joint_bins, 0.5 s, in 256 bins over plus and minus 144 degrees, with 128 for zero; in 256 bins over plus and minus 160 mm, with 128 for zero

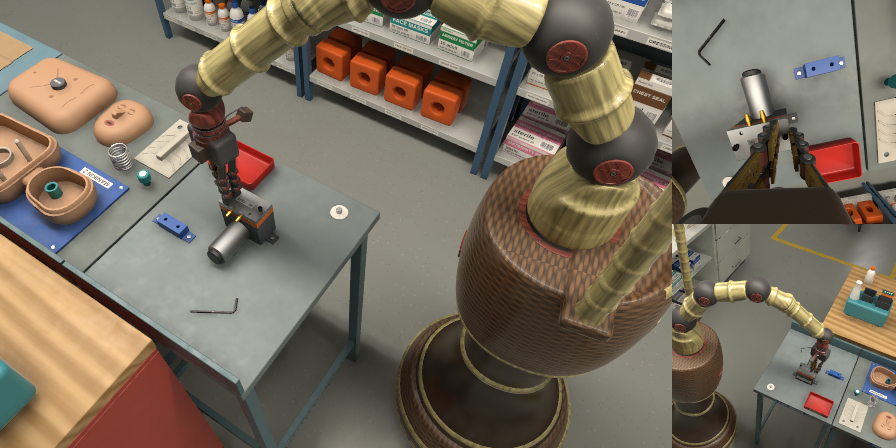R joints -11 35 30 67 0 48 -59, 708 127 116, 0 0 -100, 94 -35 0, 16. Torso joints 290. Base. Camera 198 716 1017, 23 -54 -81, -92 -39 -1

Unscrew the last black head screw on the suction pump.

128 129 127 127 128 129 183 31 128 128 128 128
